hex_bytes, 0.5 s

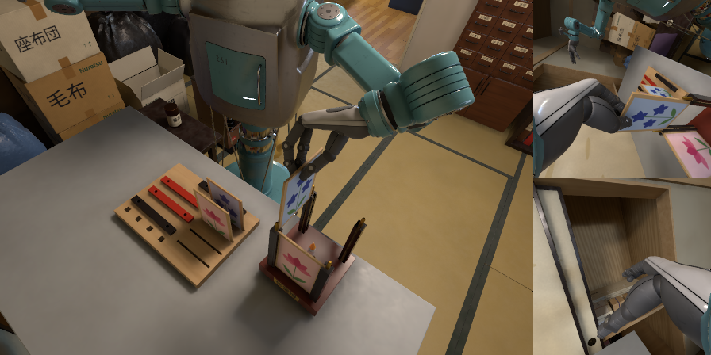R -507 210 622, -14 45 -88, -93 -36 -4, 96, tips 15 -12 123, 21 106 124, 4 106 125. L 69 377 332, -37 87 -34, 78 9 -62, 0, tips 15 -39 124, 23 -52 126, 6 -54 125. Base. Camera 690, 2 77 64, 100 -3 0

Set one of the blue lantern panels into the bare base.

80080080080080080000080080080080080080080080080097C844AA5800800800FFF800800800800800800800800800800800800
